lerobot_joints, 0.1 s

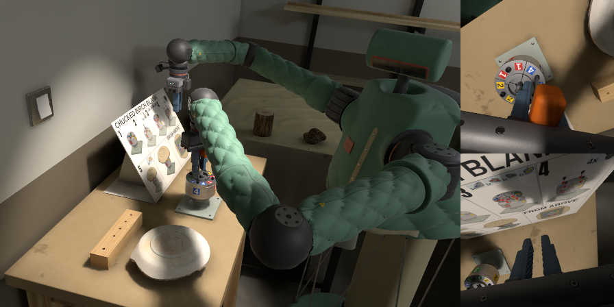R joints 107 62 -94 111 -79 98 -106, 706 -359 241, 0 0 -100, -43 -90 0, 14. L joints 89 28 -79 112 92 -100 -161, 662 -27 171, 0 0 -100, 91 42 0, 19. Torso joints 632. Camera 823 977 739, -22 -87 -45, -98 20 10
{"right_j1.pos": 106.8, "right_j2.pos": 62.2, "right_j3.pos": -93.5, "right_j4.pos": 110.7, "right_j5.pos": -79.1, "right_j6.pos": 97.8, "right_j7.pos": -105.6, "right_grip.pos": 13, "left_j1.pos": 88.8, "left_j2.pos": 27.7, "left_j3.pos": -79.2, "left_j4.pos": 112.0, "left_j5.pos": 92.3, "left_j6.pos": -99.7, "left_j7.pos": -160.5, "left_grip.pos": 17, "t1.pos": 631.6}

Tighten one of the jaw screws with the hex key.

{"right_j1.pos": 106.8, "right_j2.pos": 62.2, "right_j3.pos": -93.5, "right_j4.pos": 110.7, "right_j5.pos": -79.0, "right_j6.pos": 97.9, "right_j7.pos": -105.5, "right_grip.pos": 13, "left_j1.pos": 89.3, "left_j2.pos": 27.7, "left_j3.pos": -79.0, "left_j4.pos": 111.9, "left_j5.pos": 92.8, "left_j6.pos": -100.0, "left_j7.pos": -159.8, "left_grip.pos": 0, "t1.pos": 631.1}
